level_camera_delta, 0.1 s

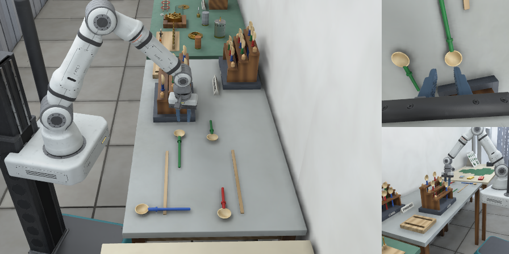R -28 1014 1402, 1 99 13, -99 0 12, 30. Base. Camera 1969, 0 60 80, 100 0 0

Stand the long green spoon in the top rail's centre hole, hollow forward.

R488506501483493502500
